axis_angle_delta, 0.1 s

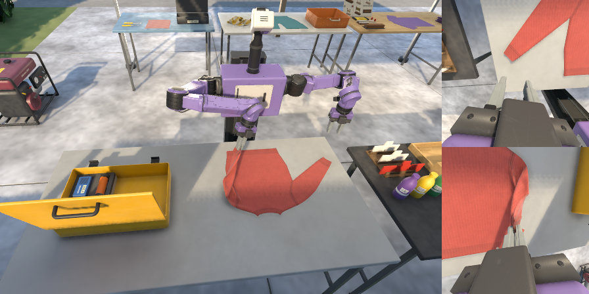R 387 -100 169, 22 -25 -94, 19 -94 29, 5. L 337 386 212, 0 0 -100, -24 -97 0, 39. Base. Camera 1225 -284 999, -71 8 -70, 8 100 3

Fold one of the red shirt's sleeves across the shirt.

right position: -0.3 3.5 -1.1; rotation: -0.59 -0.19 0.79 7.0; gripper: 0.7
left position: 0.0 0.0 0.0; rotation: -0.96 -0.26 -0.11 0.1
base: 0.0 0.0 0.0
